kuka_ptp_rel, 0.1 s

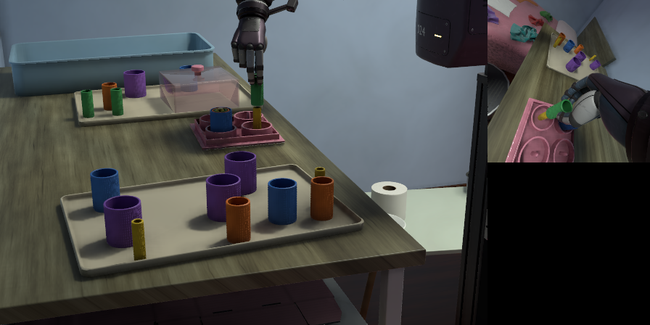R joints 63 82 -68 124 104 -56 -34, 376 -224 132, 0 0 -100, 37 93 0, 19, tips 13 21 104, 21 53 106, 5 52 106, -8 36 47, -18 35 43. Torso joints 633. Base. Camera 745 1162 475, -22 -91 -34, -97 24 -2

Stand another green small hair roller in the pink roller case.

PTP_REL {A1 -0.28, A2 0.00, A3 -0.16, A4 -0.02, A5 -0.19, A6 0.33, A7 -0.14}
GRIP(4.4)
